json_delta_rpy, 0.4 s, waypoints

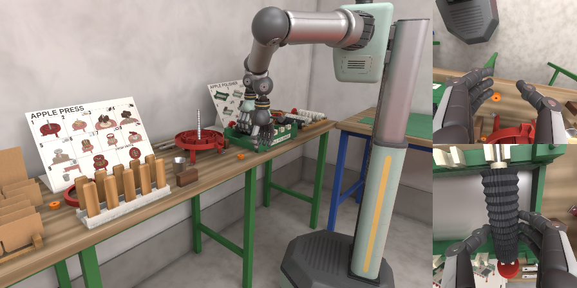R 492 32 84, 0 0 -100, 33 94 0, 47, tips 0 -33 145, 23 31 146, 0 31 147, -23 31 146. L 355 284 103, 0 0 -100, 23 97 0, 40, tips 0 30 145, 23 -28 146, 0 -28 147, -23 -28 146. Base. Camera 41 1343 499, 41 -85 -34, -90 -43 -1

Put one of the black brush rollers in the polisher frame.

{"right": {"position": {"x": 0.0, "y": 0.5, "z": 2.5}, "grip": 0.41, "thumb": {"thumb_x": 0.0, "thumb_y": -2.5, "thumb_z": 0.2}, "index": {"index_x": 0.0, "index_y": 2.4, "index_z": 0.1}, "middle": {"middle_x": 0.0, "middle_y": 2.4, "middle_z": 0.1}, "ring": {"ring_x": 0.0, "ring_y": 2.2, "ring_z": 0.5}}, "left": {"position": {"x": 0.2, "y": 0.1, "z": 0.1}, "thumb": {"thumb_x": 0.0, "thumb_y": 0.6, "thumb_z": -0.1}, "index": {"index_x": 0.0, "index_y": 0.6, "index_z": 0.7}, "middle": {"middle_x": 0.0, "middle_y": -0.1, "middle_z": -0.1}, "ring": {"ring_x": 0.0, "ring_y": -0.3, "ring_z": 0.1}}, "base": {"forward": 0.0, "left": 0.1, "turn_left": 0.0}}
